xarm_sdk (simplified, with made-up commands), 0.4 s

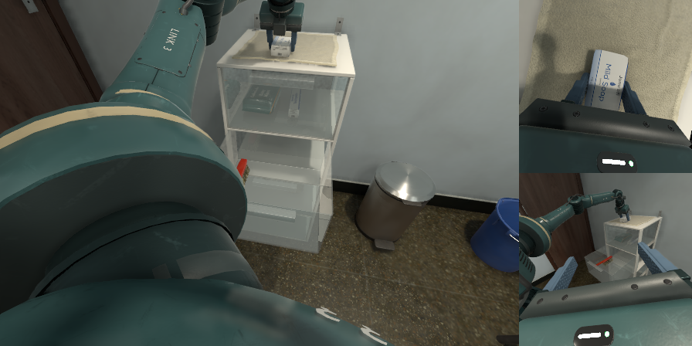R 413 -47 559, -2 100 -7, 99 3 13, 110. L 568 677 458, 36 35 -86, 69 -73 -1, 56. Camera 75 68 679, 40 59 -70, 83 -56 0
right.set_servo_cartesian([412.5, -47.5, 558.9, 118.9, -81.7, 152.6])
right.set_gripper_position(850)
left.set_servo_cartesian([568.2, 676.5, 458.1, -179.4, -30.2, 43.2])
left.set_gripper_position(433)

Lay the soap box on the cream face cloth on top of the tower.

right.set_servo_cartesian([412.5, -47.6, 558.9, 118.8, -81.7, 152.7])
left.set_servo_cartesian([568.2, 676.4, 455.7, -179.9, -30.7, 43.5])
left.set_gripper_position(421)
